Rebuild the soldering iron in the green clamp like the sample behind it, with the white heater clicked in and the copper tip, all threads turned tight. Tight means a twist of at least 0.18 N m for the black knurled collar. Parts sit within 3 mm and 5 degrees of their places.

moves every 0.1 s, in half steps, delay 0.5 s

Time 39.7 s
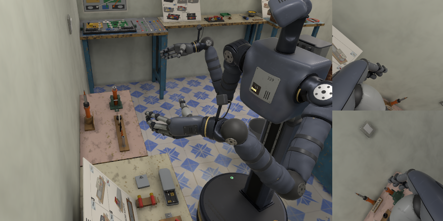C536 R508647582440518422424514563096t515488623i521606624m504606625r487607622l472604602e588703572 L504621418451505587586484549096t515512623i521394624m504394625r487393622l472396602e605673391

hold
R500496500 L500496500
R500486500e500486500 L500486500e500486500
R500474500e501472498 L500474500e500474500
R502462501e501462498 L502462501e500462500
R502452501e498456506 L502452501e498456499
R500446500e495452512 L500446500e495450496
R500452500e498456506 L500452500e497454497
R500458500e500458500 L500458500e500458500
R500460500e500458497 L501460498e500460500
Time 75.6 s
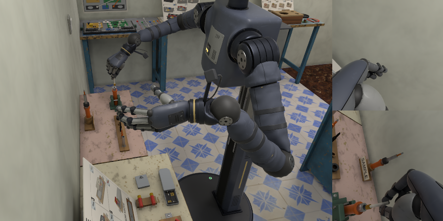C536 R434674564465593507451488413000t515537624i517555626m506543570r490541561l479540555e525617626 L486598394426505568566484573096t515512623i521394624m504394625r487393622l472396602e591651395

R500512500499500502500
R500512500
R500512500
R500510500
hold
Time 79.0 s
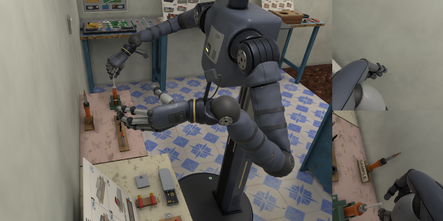C536 R434674564466594502450484415008t515530624i515563625m506543574r491540566l479539559e526615627 L486598394426505568566484573096t515512623i521394624m504394625r487393622l472396602e591651395

R503512505495506490500
R502514501
R500516500
R502520501i500501501
R502526501
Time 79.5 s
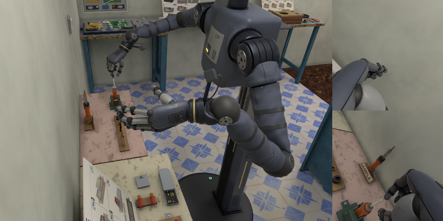C536 R436673567487599493435486425008t515530624i515563625m506543574r491540566l479539559e524614627 L486598394426505568566484573096t515512623i521394624m504394625r487393622l472396602e591651395

R502532504
R502532504i499503501
hold
R503526505
R503516505i499505502
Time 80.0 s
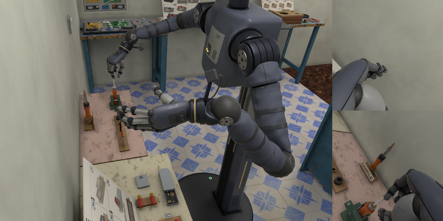C536 R436675567490599490433486427008t515530624i515562625m506543574r491540566l479539559e524616626 L486598393426505568566484573096t515512623i521394624m504394625r487393622l472396602e591651395

R502504504i499505502
R502492504
R500484503i499504501
R500478500i500500499
R501482498i500498499
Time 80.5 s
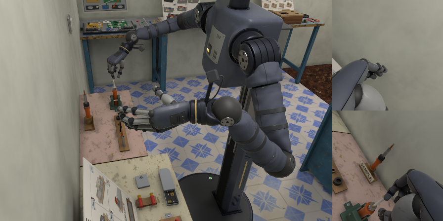C536 R437675567489599489433485427008t515530624i515562625m506543574r491540566l479539559e525617626 L487598393426505568566484573096t515512623i521394624m504394625r487393622l472396602e591651395

hold
Ri500499500
hold
hold
Rt500498501i500503501m500500502
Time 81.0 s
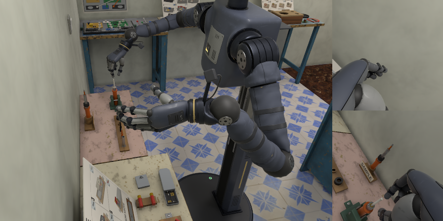C536 R437671567491599491433487427009t515530624i515565626m506543574r491540566l479539559e524613627 L486598393426505568566484573096t515512623i521394624m504394625r487393622l472396602e591651395

Rt500487502i501515502m499500513
Rt500473502i503528502m498515536
Rt500467499i505531499m498547546
Rt500470496i505525496m499559534
Ri506514496m502542513
Rt500491498i504510497m502523501
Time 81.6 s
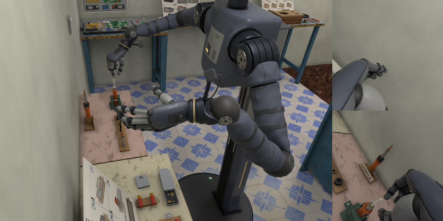C536 R437671567491599491433487427009t515530624i515564626m506543575r491540566l479539559e524613628 L486598394426505568566484573096t515512623i521394624m504394625r487393622l472396602e591651395

hold
hold
hold
R502494489t500505502i500497500m500494500
R507488474t500512502i500490500m500488500
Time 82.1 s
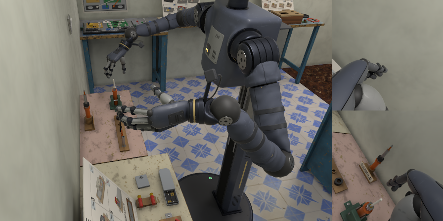C536 R437671567491599491433487427093t515491623i521599626m505598625r491540566l479539559e524613628 L486598394426505568566484573096t515512623i521394624m504394625r487393622l472396602e591651395

R512494450497498503500m500488500
R518506428495498503500t500512500m500488500
R522518413495500503500i501493499m500488500
R522522408495500506500i501490499m500488500
R523524406495500506500t500504498i500489499m501488500
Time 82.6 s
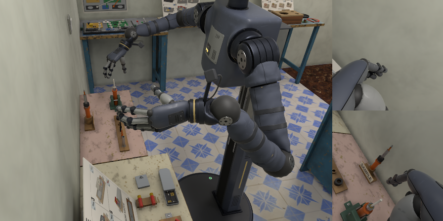C536 R437671566491599491433487427096t515488623i523600626m506605625r491540566l479539559e524613627 L486598394426505568566484573096t515512623i521394624m504394625r487393622l472396602e591651395

R523526406493498505500t500510500i500488500m501488500
R523526406493498505500t500512500i500488500m500488500
R524526405495500506500t500512500i500494500m500495500
R523526406496500505500t500510500i500495500m500496500
R523526406495500503500t501500500i500499500e509572428
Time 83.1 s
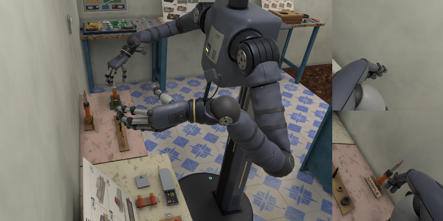C536 R441673547488598487434483427066t515504625i524585625m506585625r491540566l479539559e523623623 L486598394426505567566484573096t515512623i521394624m504394625r487393622l472396602e591651395

R523530409493500505500t500502500i500496500m500496500r500500498l500500498e514568425
R525534410495498506500t500504500i500499500m500499500r499500500l501500500e519560426
R521536420496498505500l500500501e516548432
R516540432496500505500t500502500i500499500r500500501l500500501e517538441
R513546448t500505499i500497500m500498499r500500499l500500499
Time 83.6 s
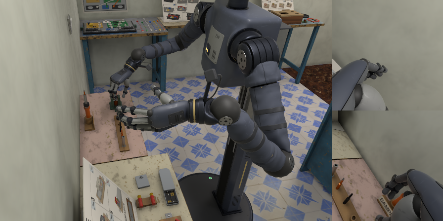C536 R447680522484597482435476428038t515519624i524572625m506571625r491540566l479539559e522643608 L486598394426505567566484573096t515512623i521394624m504394625r487393622l472396602e591651395

R510548464t500501500i500500501m500501500r500500501l501500500
R506542478499500502500i500501500r500500501
R502532491l500500501
R501518498
hold
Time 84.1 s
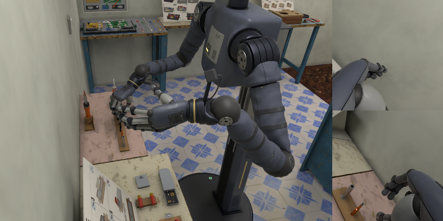C536 R453689499481596478437470428031t515523624i524569625m507569625r490540566l479539560e526657589 L486598393426505567566484573096t515512623i521394624m504394625r487393622l472396602e591651395

hold
hold
R500514500t500505500i500496500m500495500
R500530500
R503544500t500505500i500496500m500495500
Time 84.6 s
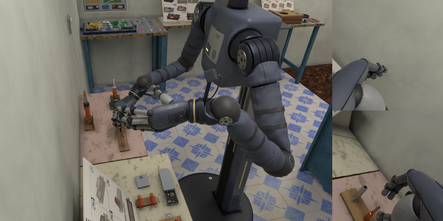C536 R454699493479595477437469429030t515524624i524569625m507569625r490540566l479539560e529661584 L486598393426505567566484573096t515512623i521394624m504394625r487393622l472396602e591651395

R502550501t500505500i500496500m500495500
R500544500i500496500m500495500
R500532500t500504500i500496500m500495500
R500518500t500504500i500496500m500495500
Rt500505500i500496500m500495500
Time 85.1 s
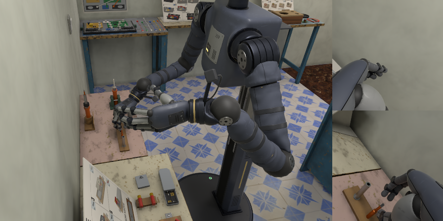C536 R454703493480595477437469429022t515528624i524566625m507565625r490540566l478539560e529661583 L486598393426505568566484573096t515512623i521394624m504394625r487393622l472396602e591651395

Rt500505500i500495500m500495500
Rt500505500i500495500m500495500
Rt499501500i500495500m500495500
Rt500503499i499499499m500499499
Rt500507497i499498498m499498498r500500498l500500498
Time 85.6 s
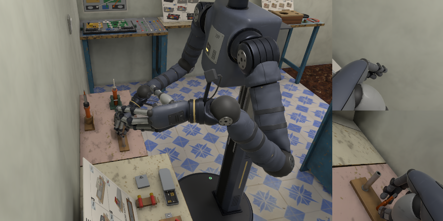C536 R454712493480595477437469429008t515535625i524559625m507557625r490540566l478539560e530662582 L486598393426505568566484573096t515512623i521394624m504394625r487393622l472396602e591651395

Rt501508497i499499499r500500497l501500497
Ri499497499m500497499r500500497
Ri499496499r500500497l501501497
R500496500t500505499i499494499r500500497
R500484500
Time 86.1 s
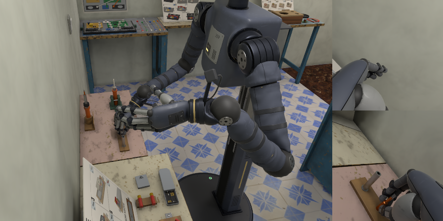C536 R454712493479595477437469429003t515537625i524556625m506554625r490540566l478539559e530662582 L486598393426505568566484573096t515512623i521394624m504394625r487393622l472396602e591651395

R499468502m500499500r500501498l500501498
R499444504
R496428510
R493422520t501506498i499496498r500501499
R490422533501500498500
